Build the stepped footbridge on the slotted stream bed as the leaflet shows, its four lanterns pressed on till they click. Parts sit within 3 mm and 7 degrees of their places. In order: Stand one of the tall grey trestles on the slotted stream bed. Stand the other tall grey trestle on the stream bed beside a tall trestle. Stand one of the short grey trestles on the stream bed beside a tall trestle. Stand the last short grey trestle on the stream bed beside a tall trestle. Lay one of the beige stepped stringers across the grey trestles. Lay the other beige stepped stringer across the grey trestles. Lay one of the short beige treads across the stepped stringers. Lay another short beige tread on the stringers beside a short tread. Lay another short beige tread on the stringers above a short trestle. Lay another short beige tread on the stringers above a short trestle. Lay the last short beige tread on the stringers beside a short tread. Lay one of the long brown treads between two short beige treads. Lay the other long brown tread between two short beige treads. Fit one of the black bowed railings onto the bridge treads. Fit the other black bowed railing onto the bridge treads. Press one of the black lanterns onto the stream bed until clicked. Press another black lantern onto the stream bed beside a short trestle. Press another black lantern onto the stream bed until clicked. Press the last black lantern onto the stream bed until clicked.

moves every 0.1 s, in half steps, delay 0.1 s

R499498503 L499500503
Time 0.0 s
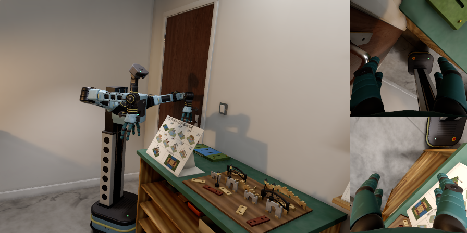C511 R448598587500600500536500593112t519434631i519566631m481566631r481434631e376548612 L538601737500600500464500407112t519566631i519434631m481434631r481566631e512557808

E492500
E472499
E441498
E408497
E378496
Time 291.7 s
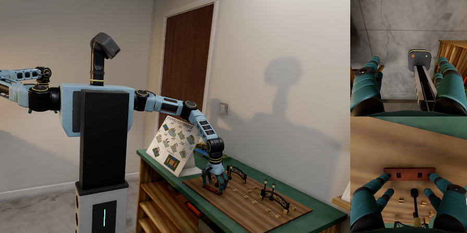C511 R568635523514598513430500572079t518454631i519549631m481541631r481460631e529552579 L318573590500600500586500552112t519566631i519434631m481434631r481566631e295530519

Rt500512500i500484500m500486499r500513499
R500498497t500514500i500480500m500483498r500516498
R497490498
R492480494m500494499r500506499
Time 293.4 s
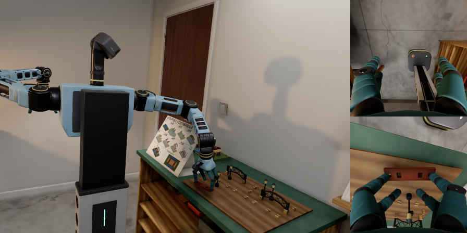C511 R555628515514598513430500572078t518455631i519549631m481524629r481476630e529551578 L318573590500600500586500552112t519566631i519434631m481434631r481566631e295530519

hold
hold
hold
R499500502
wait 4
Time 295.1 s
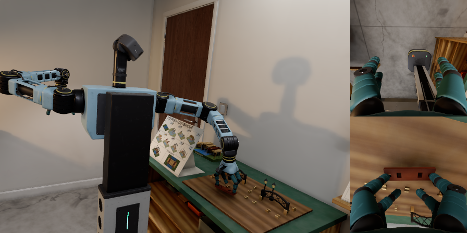C511 R587629513513598513430500571078t518455631i519549631m481524629r481476630e563551576 L351573588499600500586501552112t519566631i519434631m481434631r481566631e328530516

B489485500
hold
hold
R493496503
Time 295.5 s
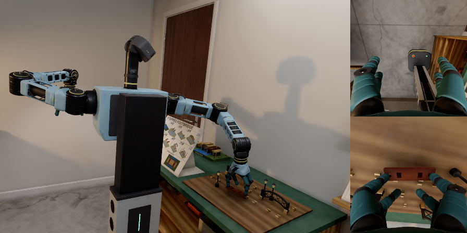C511 R594628512513598513430500571078t518455631i519549631m481524629r481476630e568551575 L357573587500600500586500552112t519566631i519434631m481434631r481566631e333530515

hold
hold
hold
hold
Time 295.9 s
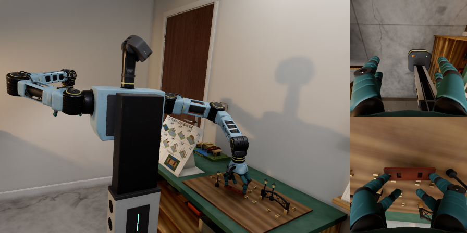C511 R593628513513598513430500571078t518455631i519549631m481524629r481476630e567551576 L357573587500600500586500552112t519566631i519434631m481434631r481566631e333530516

hold
R496494499
R499474502
R500450507500498500500
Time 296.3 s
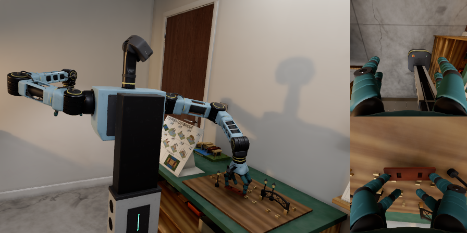C511 R593628513514598513430500571078t518455631i519549631m481524629r481476630e567550576 L356573587500600500586500552112t519566631i519434631m481434631r481566631e333530516

R496420526500494500500
R491404550500488500500
R486408581500480500500
R482424608502474501500
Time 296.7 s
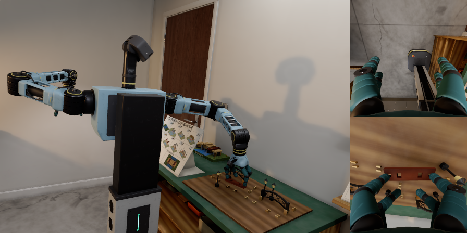C511 R592613519513598513427501568078t518455631i519549631m481524629r481476630e566546585 L356573587500600500586500552112t519566631i519434631m481434631r481566631e333530516

R479450628502470501500
R478472637502468501500
R477488641502466501500
R477496641502466501500
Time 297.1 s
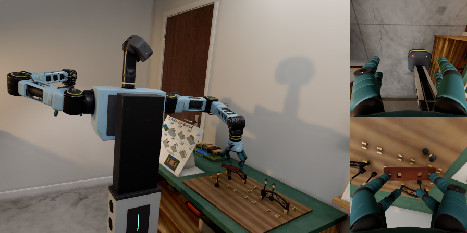C511 R589607538511598515417501556078t518455631i519549631m481524629r481476630e557541603 L356573587500600500586500552112t519566631i519434631m481434631r481566631e333530516

R476500643502464501500
R476500643502466501500
R476502643502466501500
R477500641502466501500
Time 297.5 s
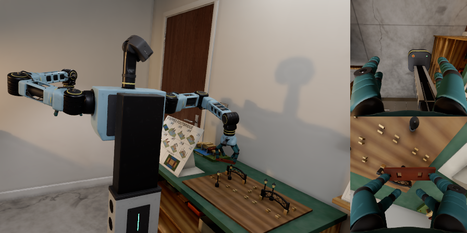C511 R585607561508598516408501540078t518455631i519549631m481524629r481476630e542536618 L356573588500600500586500552112t519566631i519434631m481434631r481566631e333530516

R477502641502466501500e399484558
R478500640502466501500
R478500640502466501500
R478500640502466501500
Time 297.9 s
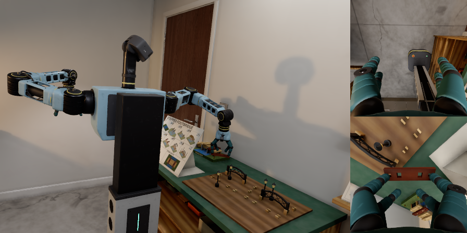C511 R581608587504598518402500519078t518455631i519549631m481524629r481476630e525533627 L356573588500600500586500552112t519566631i519434631m481434631r481566631e333530515

R477500641503466500500
R477500641503466500500
R477500641503466500500
R477500641502466501500
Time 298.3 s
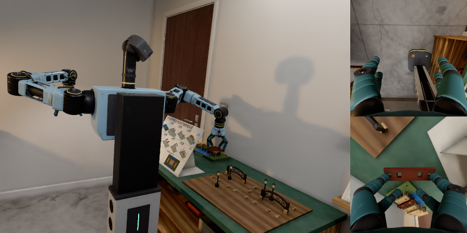C511 R578608611501598518400500500078t518455631i519549631m481524629r481476630e511531630 L356573588500600500586500552112t519566631i519434631m481434631r481566631e333530515

R477500641502466501500
R478500640502466501500
R478500640503466500500
R478500640503468500500
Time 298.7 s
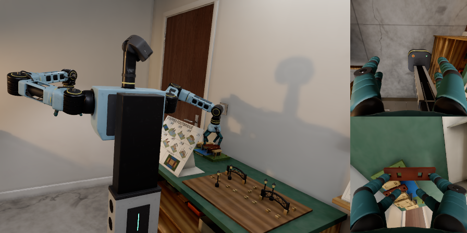C511 R574608634496598518402500481078t518455631i519549631m481524629r481476630e504531631 L356573588500600500586500552112t519566631i519434631m481434631r481566631e333530515

R477500641503468500500
R477498641503468500500
R477498641503466500500
R478500640503466500500
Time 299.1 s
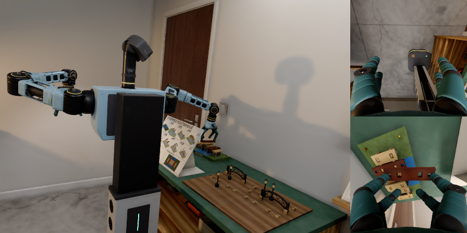C511 R571608654494598517406500466078t518455631i519549631m481524629r481476630e503533632 L356573588500600500586500552112t519566631i519434631m481434631r481566631e333530515

R480506631503468500500
R482512620503472500500
R485526593503478500500
R490536565503484500500
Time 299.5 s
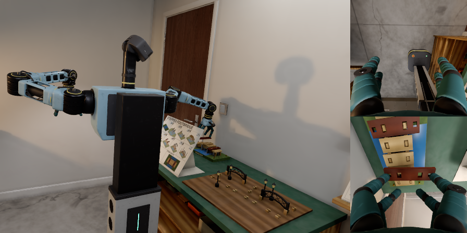C511 R567610676491598516414500450078t518455631i519549631m481524629r481476630e508538632 L356573588500600500586500552112t519566631i519434631m481434631r481566631e333530515

R495538534
R499534514
R502526501
R502518497
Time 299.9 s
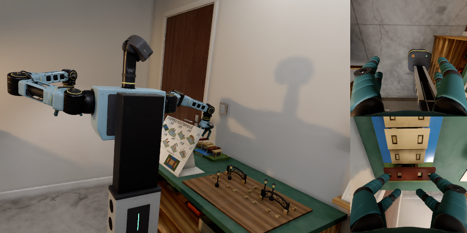C511 R566616683490598516417500445078t518455631i519549631m481524629r481476630e511543631 L356573588500600500586500552112t519566631i519434631m481434631r481566631e333530515

R501512496
hold
hold
hold
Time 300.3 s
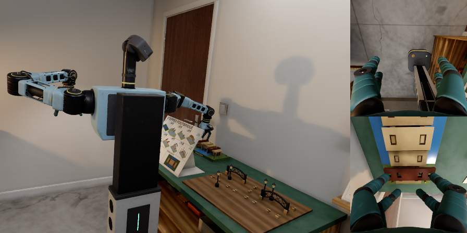C511 R566618683490598516417500445078t518455631i519549631m481524629r481476630e512544631 L356573588500600500586500552112t519566631i519434631m481434631r481566631e333530515

hold
hold
hold
R501496496
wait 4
R500502497
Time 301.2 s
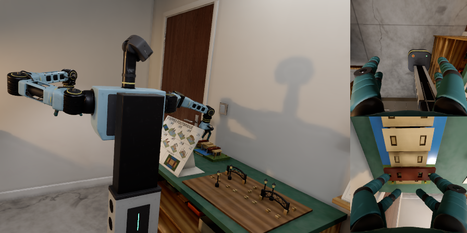C511 R567618682490598516416501445078t518455631i519549631m481524629r481476630e512543631 L356573588500600500586500552112t519566631i519434631m481434631r481566631e333530515

R501506498
R501510498
R501512498
R501512498
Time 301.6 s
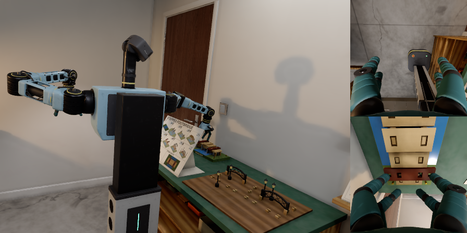C511 R567620683490598516416501445078t518455631i519549631m481524629r481476630e512544631 L356573588500600500586500552112t519566631i519434631m481434631r481566631e333530515

R500512497
R500512497
hold
R500508497
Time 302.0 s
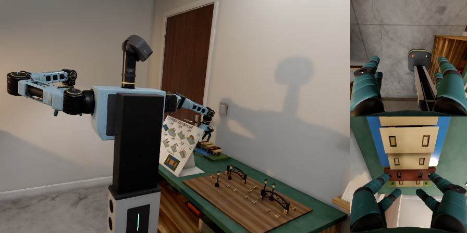C511 R567622683490598516416500445078t518455631i519549631m481524629r481476630e513546631 L356573587500600500586500552112t519566631i519434631m481434631r481566631e333530515

hold
hold
hold
Rt500512500i500482500m500503501r500497501
Rt500504500i500491501m500514502r500487502
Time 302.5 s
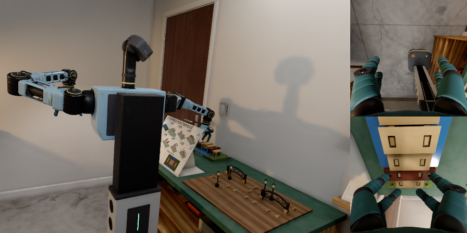C511 R567622683490598516416501445078t518455631i519549631m481524629r481476630e513546631 L356573588500600500586500552112t519566631i519434631m481434631r481566631e333530515

Rt500495500i500501501m500526502r500475502
Rt500491500i500505500m500527501r500474501
Rt501490500i500506500
Rt500495500i500506499r500490499
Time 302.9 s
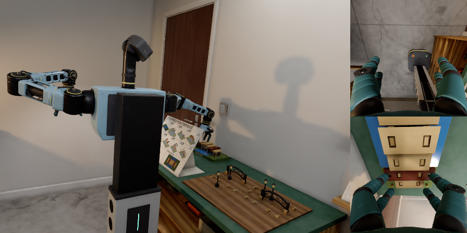C511 R567622683490598516416500445086t518449631i519551631m481548632r481453632e513546631 L356573587500600500586500552112t519566631i519434631m481434631r481566631e333530515

Rt500499500
Ri500503500
R500490497
R500474497i500499500
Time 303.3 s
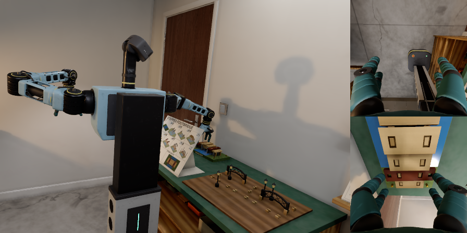C511 R567622683490598516416501445094t518446631i519556631m481554631r481446631e513546631 L356573588500600500586500552112t519566631i519434631m481434631r481566631e333530515

R500460497i500498500
R500454497
R498458496
R500466497
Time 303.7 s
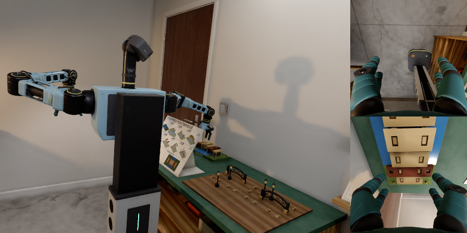C511 R567616683490598517416501445092t518446631i519554631m481554631r481446631e512542631 L356573588500600500586500552112t519566631i519434631m481434631r481566631e333530515

R500478497
hold
hold
hold
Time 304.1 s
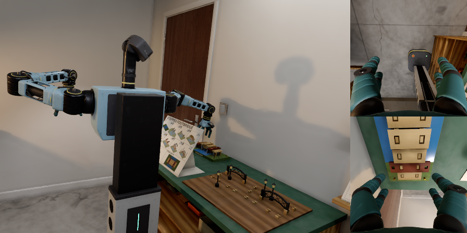C511 R567613683490598516416501445092t518446631i519554631m481554631r481446631e511541631 L356573588500600500586500552112t519566631i519434631m481434631r481566631e333530515

R507496473499500502500t500506500i500494500m500495500r500506500
R515496444498500503500t500512500i500488500m500489500r500512500
R527494408495500506500t500512500i500487500m500489500r500512500
R535492382493500507500t500512500i500488500m500489500r500511500e504492501
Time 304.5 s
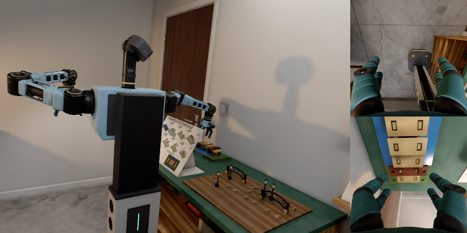C511 R570613674488598515416498445070t518457631i519544631m481544631r481457631e511539631 L356573588500600500586500552112t519566631i519434631m481434631r481566631e333530515

R542490366490500510500t500512500i500488500m500489500r500512500
R546490358490500510500t500512500i500488500m500489500r500512500
R545492355490500510500t500512500i500488500m500489500r500512500
R546492353490500510500t500512500i500488500m500488500r500512500
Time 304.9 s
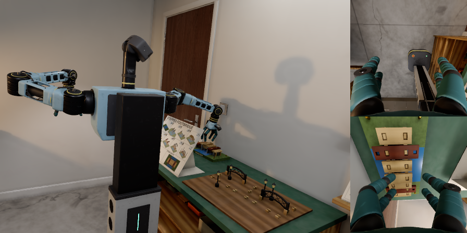C511 R576612654483598511417492445045t518470631i519532631m481534631r481468631e514538631 L356573588500600500586500552112t519566631i519434631m481434631r481566631e333530515

R545492355490498510500t500512500i500488500m500488500r500512500
R546492353489498512500t500505500i500489500m500488500r500508500
R546492353489500512500t500504500i500495500m500494500r500506500
R546492353489500512500i500499500r500502500
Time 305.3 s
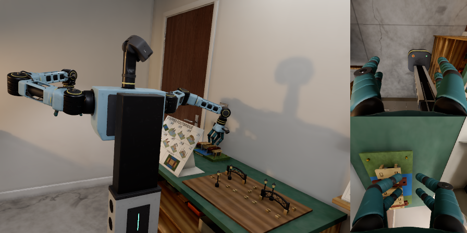C511 R584611631477597506418484446023t518480631i519520631m481521632r481479631e522538628 L356573588500600500586500552112t519566631i519434631m481434631r481566631e333530515

R545490355490500510500t500506498i500495498m500494498r500507498
R545492355489500509500t500501500i500499500m500498500r500501500
R542492356489500509500i500499500m500498500r500501500
R545492355490500510500
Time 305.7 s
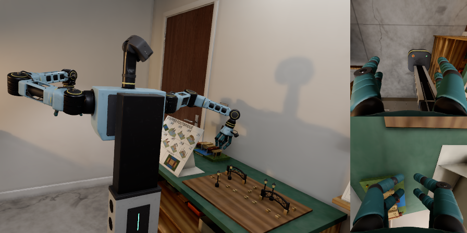C511 R592610605471596500419475447019t518483631i519518631m481518631r481482631e534539623 L356573588500600500586500552112t519566631i519434631m481434631r481566631e333530515

R545492355490498510500
R545492355490498510500
R545492355491498509500
R544492357491500509500
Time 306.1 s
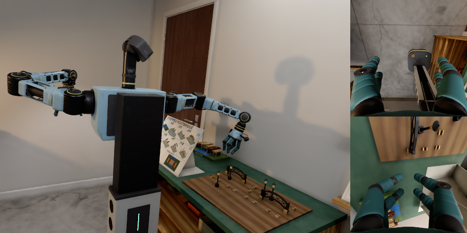C511 R598609585466594496421469448020t518482631i519518631m481518631r481482631e547541614 L356573587500600500586500552112t519566631i519434631m481434631r481566631e333530515

R543498361491500509500
R540506369491500509500
R531524395493500507500
R522538425
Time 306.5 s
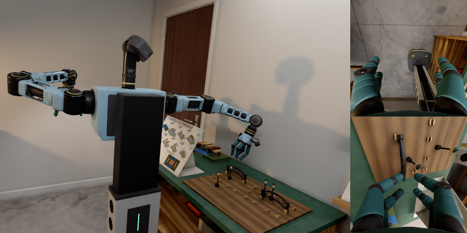C511 R605609564461592492422462449020t518482631i519518631m481518631r481482631e559543600 L356573587500600500586500552112t519566631i519434631m481434631r481566631e333530515

R512542459
R504534481
R500522493
hold
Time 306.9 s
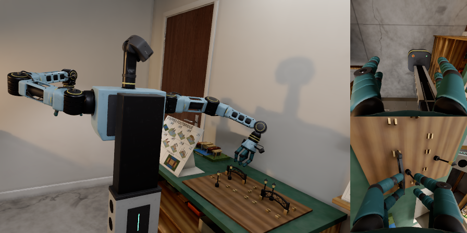C511 R606615559460591491423461450020t518482631i519518631m481518631r481482631e562545594 L356573587500600500586500552112t519566631i519434631m481434631r481566631e333530516

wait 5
R498500499
hold
hold
hold
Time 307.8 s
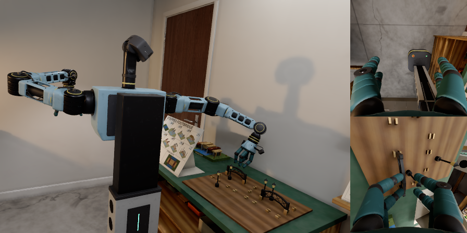C511 R606616559460591491423461450020t518482631i519518631m481518631r481482631e562545594 L356573588500600500586500552112t519566631i519434631m481434631r481566631e333530516

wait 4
R500514497501500498500
R500528497502500497500
R500540497
R500538497
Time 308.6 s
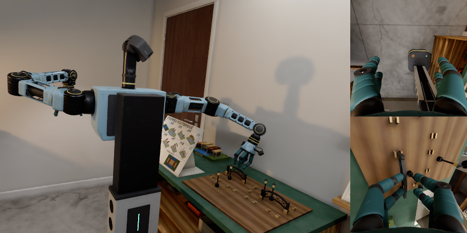C511 R606620559461592491422462450020t518482631i519518631m481518631r481482631e562545594 L356573588500600500586500552112t519566631i519434631m481434631r481566631e333530516

R500532497
R500520497
R498512499
hold
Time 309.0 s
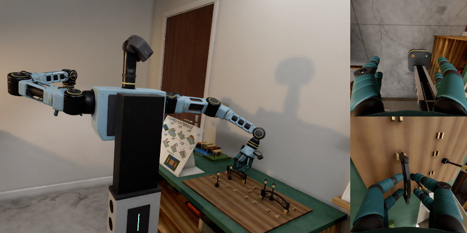C511 R607624559462592491422463449020t518482631i519518631m481518631r481482631e563546592 L356573587500600500586500552112t519566631i519434631m481434631r481566631e333530516

hold
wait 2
Rt500505500i500496500m500495500r500505500
hold
Rt500505500i500496500m500495500r500505500
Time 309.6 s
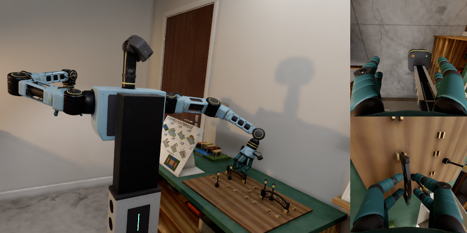C511 R606625559462592491422463449016t518485631i519517631m481516631r481484631e563546592 L356573588500600500586500552112t519566631i519434631m481434631r481566631e333530516

Rt500505500i500496500m500494500r500505500
Rt500505500i500496500m500495500r500505500
Ri500496500m500497500r500505500
Rt500500499i500496500m500500499r500505500
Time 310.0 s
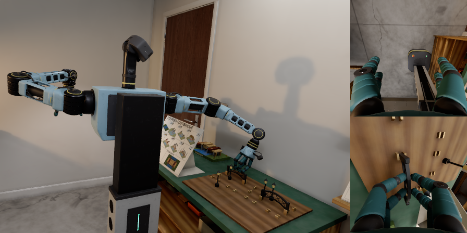C511 R606624559462592491422463449007t518489632i519512631m481512632r481490631e563546592 L356573588500600500586500552112t519566631i519434631m481434631r481566631e333530516

Ri500495500r500505500
Rt500508497i500492497m500488495r500508496
Rt500514494i500485492m500479490r500516491
Rt500518492i500478487m500473486r500523486
